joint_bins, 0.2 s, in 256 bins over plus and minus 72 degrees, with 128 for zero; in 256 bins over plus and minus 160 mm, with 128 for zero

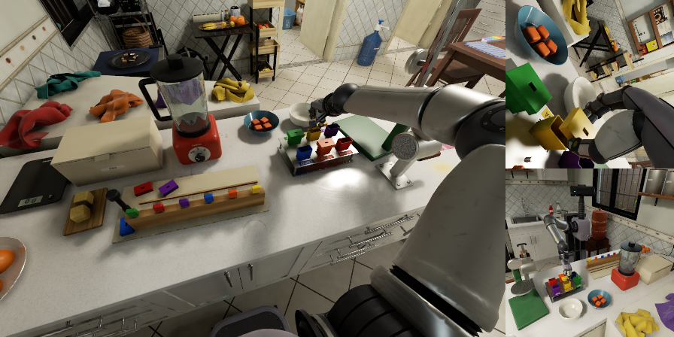R joints 142 48 13 84 -84 -25 25, 603 -391 134, 12 -22 -97, 99 1 13, 27, tips 13 19 104, 19 59 105, 6 59 105, -9 36 47. Torso joints 805. Base. Head -16 50. Camera 125 -24 563, 61 -18 -77, -28 -96 0

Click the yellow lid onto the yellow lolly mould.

126 127 126 129 124 132 133 40 128 128 128 128 128 128 128 128 128 128 128 128 128 128 128 128 128 128
